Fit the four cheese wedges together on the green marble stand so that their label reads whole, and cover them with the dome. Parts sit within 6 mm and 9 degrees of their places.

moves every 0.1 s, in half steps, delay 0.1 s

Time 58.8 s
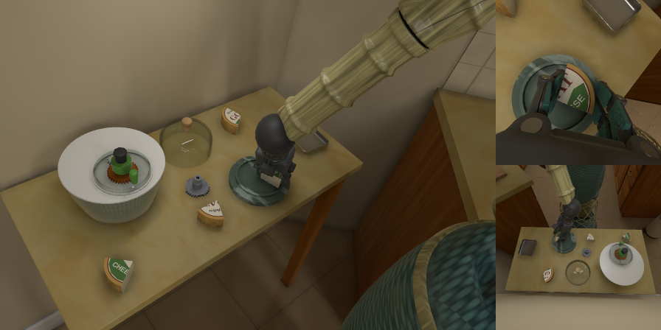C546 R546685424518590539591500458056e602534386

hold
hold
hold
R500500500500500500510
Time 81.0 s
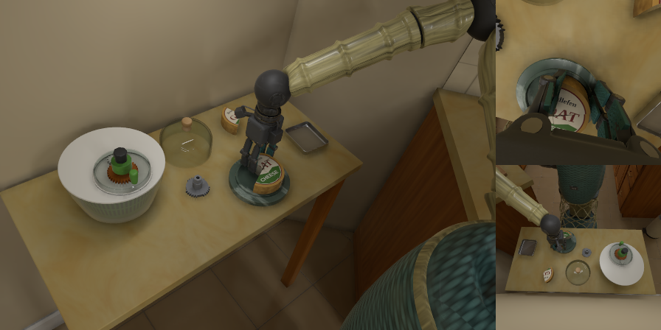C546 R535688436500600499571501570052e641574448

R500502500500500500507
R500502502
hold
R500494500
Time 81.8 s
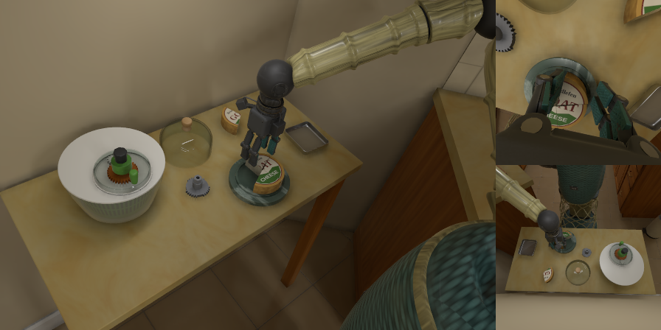C546 R535677437498600500569501572060e645571446

R479460532507474505500
R476480537508468509512
R477492541506466511500
R475494541506464511506
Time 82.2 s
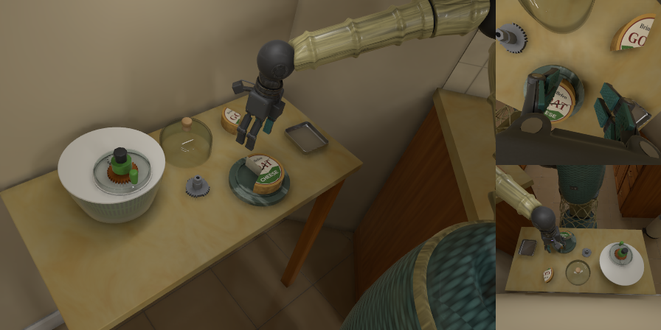C546 R530671445492600504551501586073e648573448

R474496539506464511500
R474496539506466513507
R476498539506466513500
R476500539504464513506
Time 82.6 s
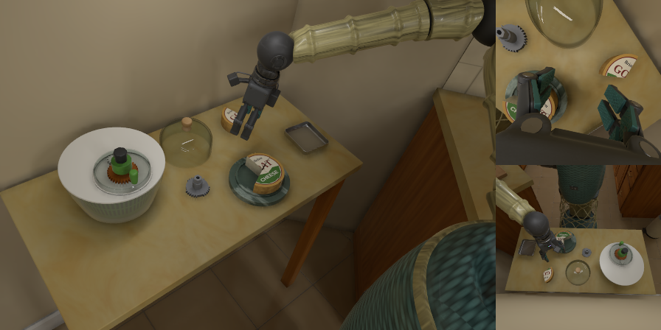C546 R524671454482598504526501597086e650580452

R474500537502464514500
R474502539502466514506
R476504537502466514500
R476504537500466512506
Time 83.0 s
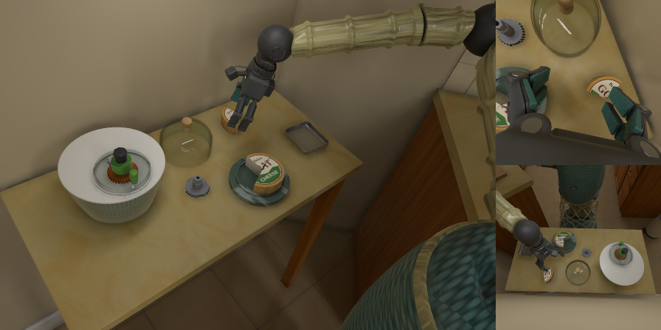C546 R519671463471596499499500600098e653590457

R476506537498466513500
R476512537498464514506
R476518535498464514500
R479522532498468513500
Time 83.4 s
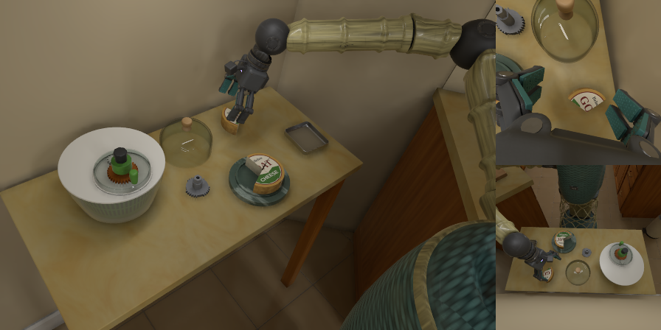C546 R513673471463592489472500596110e652603462

R484532525498474511500
R489538516497480509500
R493526509499488504500
R496510503
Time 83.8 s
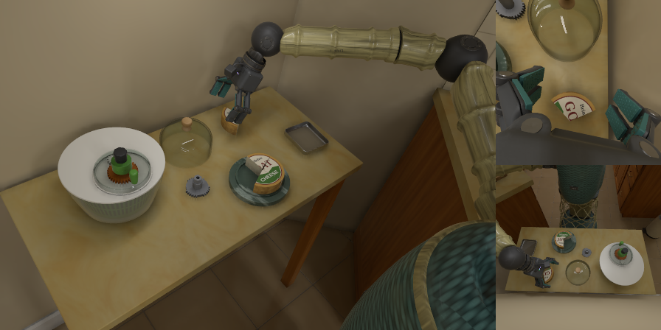C546 R511681475461590481457500590110e651613465

hold
hold
hold
hold
R500524500
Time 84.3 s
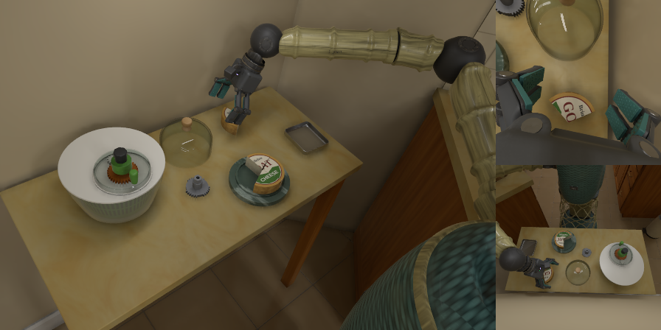C546 R510680475461590482457500590110e651613465

R500550500500500500495
R500556500
R500544498
R500522498
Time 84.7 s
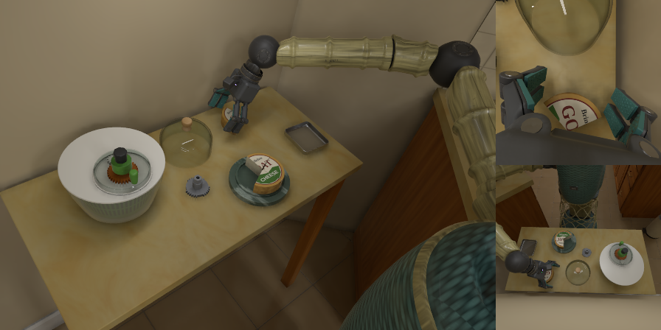C546 R510691475461590481457500590105e650617466

hold
hold
R500500500500500500484
hold
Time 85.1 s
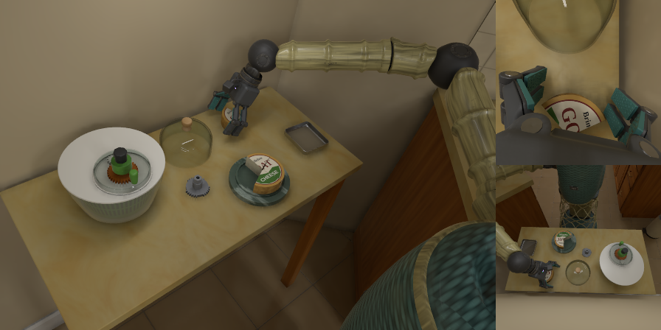C546 R511692475460590481457500590105e650618466

hold
hold
hold
hold
R499474496500502500495
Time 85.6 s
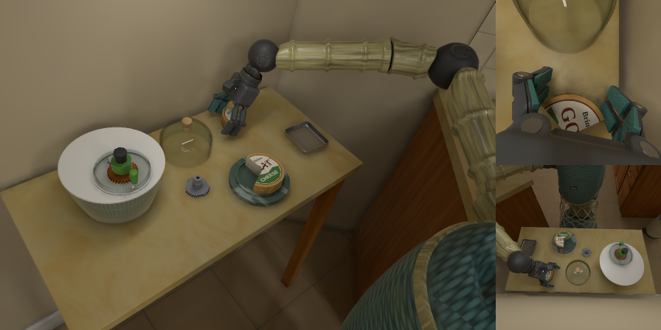C546 R511692475460590481457500590092e650618466

R501446492
R506426475500506500500
R508424454500510500500
R512440431500512500500
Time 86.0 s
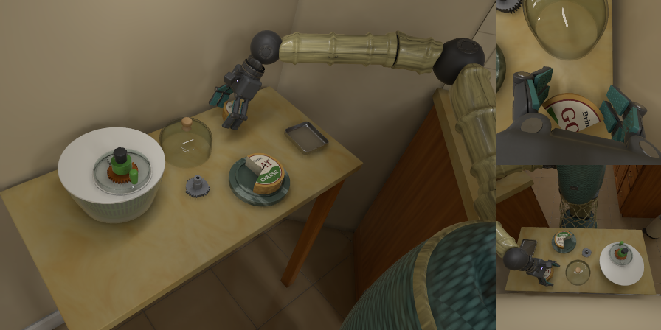C546 R511680471460590483460500592092e653609464

R516460414500512500500
R516480404500514498500
R518490402500514498500
R518498402498512500500
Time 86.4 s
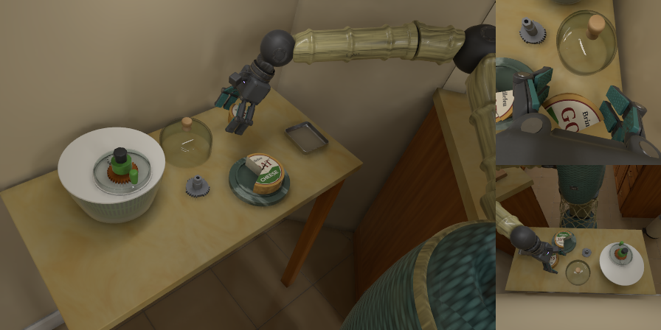C546 R515672452458590488470499596092e658598460

R518500402498512500500
R518502404500512498500
R517502408500512498500
R513506425500508500500
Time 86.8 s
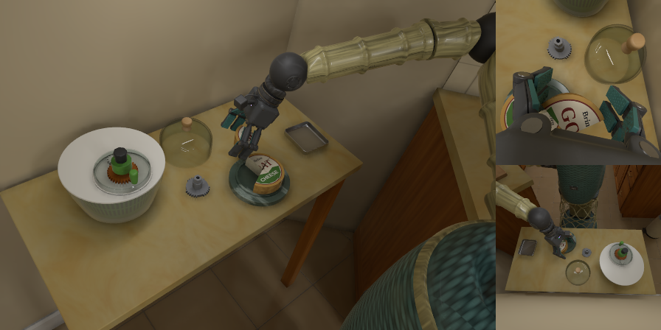C546 R519673431457590492480499598092e657588456

R511510447500504500500
R505508473
R500502488
hold
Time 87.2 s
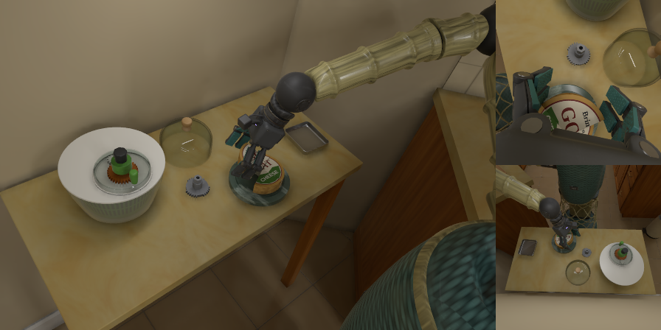C546 R521674421457590493483499599092e656586455

hold
hold
R500516498501500492500
R499532494502500486500
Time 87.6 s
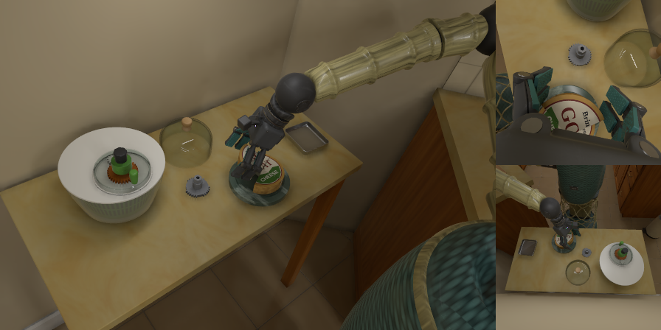C546 R521676420459591493483500599092e654586455

R499536496502500489500
R506530501
R510522500
R506518501
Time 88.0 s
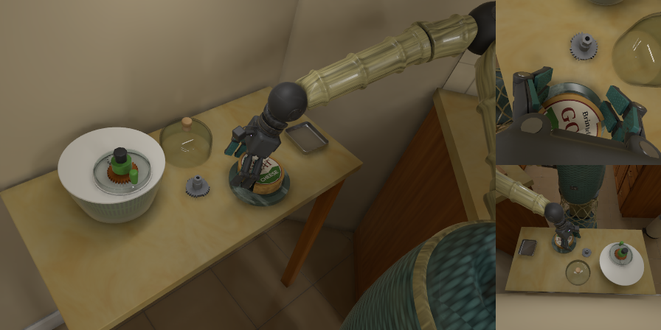C546 R522683420463593494483500599092e651586455

R502518500
R500518500
R500516500
R500512498
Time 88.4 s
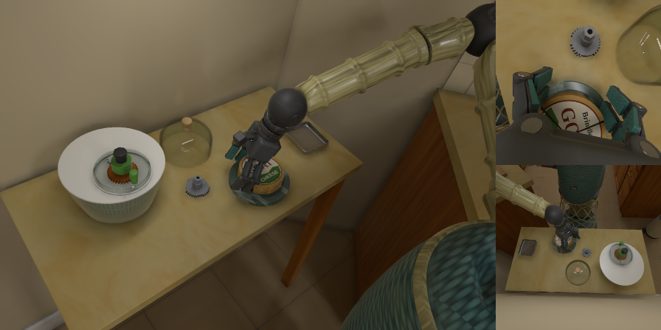C546 R522686420463593493483500599092e650588456

hold
R498508498
hold
hold
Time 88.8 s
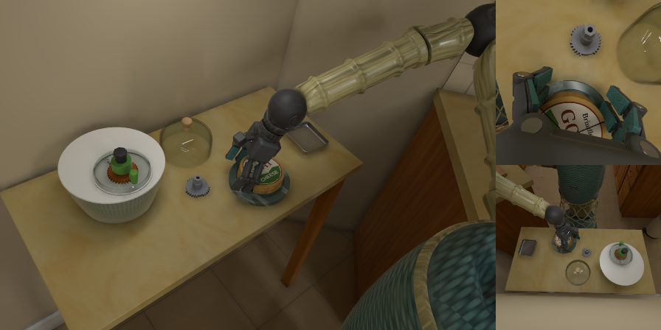C546 R522686420464593494483500599092e650588456

R498506498500500502510
R495504497500500502507
R489504496499500508500
R483500497496500515500
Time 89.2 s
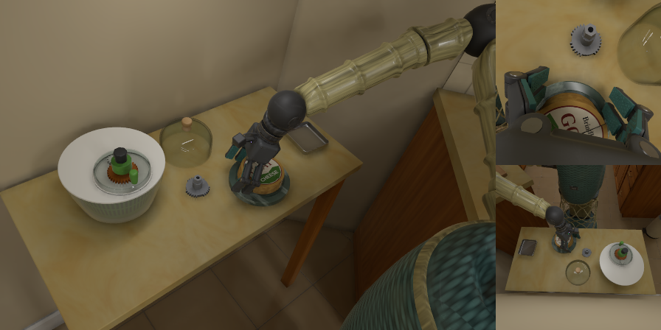C546 R521687420461592494483500599099e650588456

R483500497
R484500499499500504478
R489496498
R502490500
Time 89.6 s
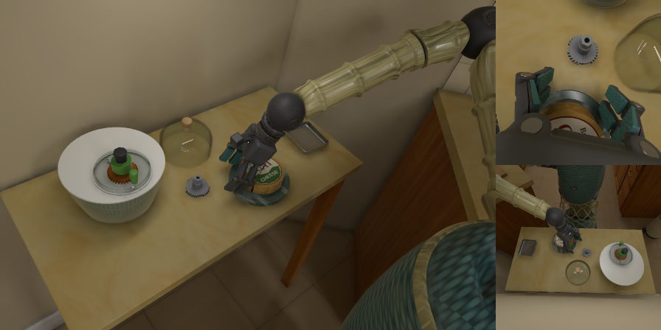C546 R518687420457590492483500599077e649590457

R511490502
R510496500
R508500501
hold
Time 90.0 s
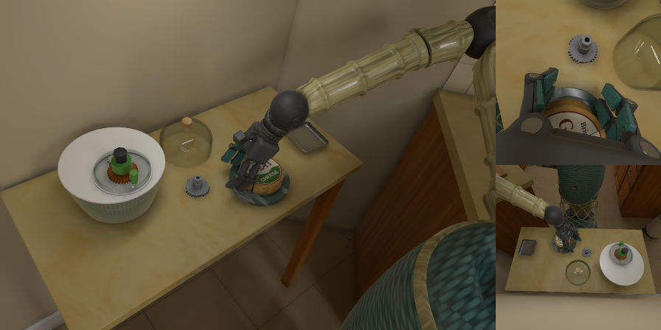C546 R520686420457590492483500599077e652590457

hold
hold
R496498499
R491490497
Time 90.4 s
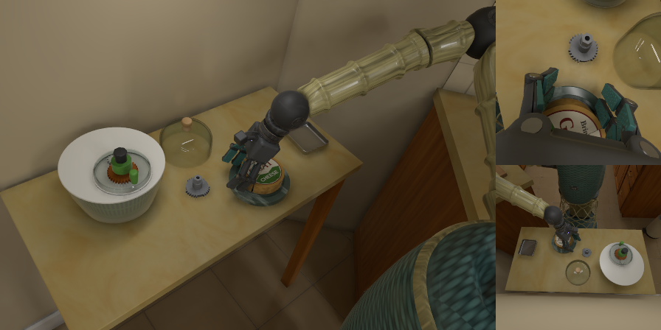C546 R520686420457590492483500599077e652590457

R493466497
R496442501500500500497
R491420508500506500500
R480410516500514500496
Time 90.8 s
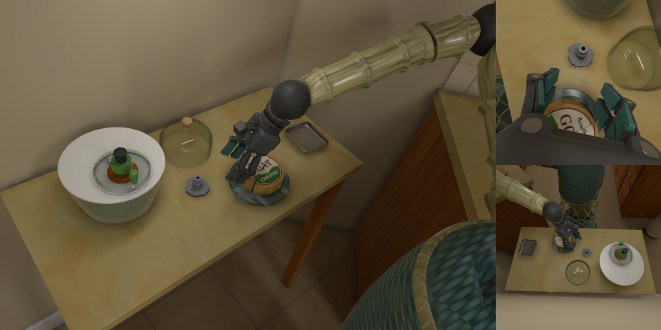C546 R518674421456590493485500599074e654585455

R461416533500518500500
R441432547500518500497
R427460561500518500500
R420482567502520500496
